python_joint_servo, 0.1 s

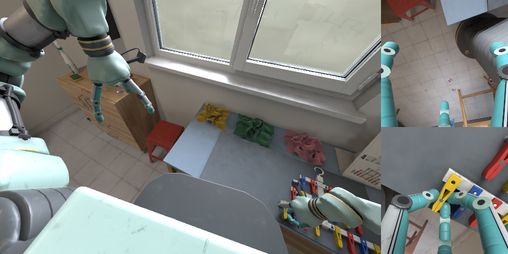R joints 73 76 -118 128 -142 65 -34, 280 -351 30, 3 8 -100, -19 -98 -8, 12, tips 0 -18 147, 9 7 144, -10 7 144. L joints 108 62 -72 125 -120 146 -79, 340 299 419, 0 0 -100, 0 -100 0, 142, tips 0 82 147, 71 -41 147, -71 -41 147. Torso joints 385. Base. Camera 98 21 676, 62 18 -76, 28 -96 0
right.servo_j([1.267, 1.325, -2.054, 2.243, -2.473, 1.128, -0.588])
right.gripper.move(0.012)
right.move_thumb(0.000, -0.018, 0.147)
right.move_index(0.009, 0.007, 0.144)
right.move_middle(-0.010, 0.007, 0.144)
left.servo_j([1.893, 1.086, -1.260, 2.178, -2.102, 2.548, -1.381])
left.gripper.move(0.142)
left.move_thumb(0.000, 0.082, 0.147)
left.move_index(0.071, -0.041, 0.147)
left.move_middle(-0.071, -0.041, 0.147)
torso.move(0.385)
base.move(0.000, 0.000, 0.000)

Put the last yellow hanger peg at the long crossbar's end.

right.servo_j([1.255, 1.316, -2.055, 2.234, -2.483, 1.117, -0.576])
right.gripper.move(0.000)
right.move_thumb(0.000, -0.008, 0.142)
right.move_index(0.011, 0.001, 0.144)
right.move_middle(-0.012, 0.000, 0.143)
